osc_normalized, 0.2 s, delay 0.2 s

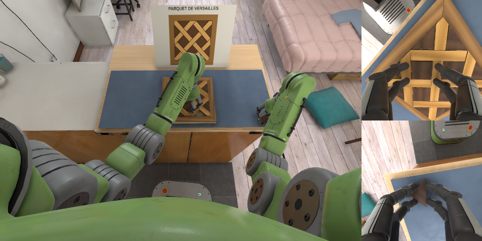R 491 -364 33, 0 0 -100, 4 100 0, 15, tips 19 -16 147, 18 15 148, -18 16 147, -18 -17 147. L 514 9 62, 0 0 -100, 63 77 0, 52, tips 18 34 147, 18 -34 146, -18 -34 146, -18 33 146. Base. Head 5 64. Camera 95 4 750, 43 4 -90, 9 -100 0

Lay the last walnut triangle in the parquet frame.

[-0.001, 0.005, 0.089, 0.000, 0.000, 0.000, 1.00, 0.000, 0.020, -0.012, 0.000, -0.032, -0.012, 0.000, -0.041, -0.021, 0.000, 0.034, -0.020, 0.004, 0.183, 0.089, 0.000, 0.000, 0.000, 0.09, 0.000, 0.000, 0.000, 0.000, 0.000, 0.000, 0.000, 0.000, 0.000, 0.000, 0.000, 0.000, 0.000, 0.000, 0.000, 0.000, 0.000]
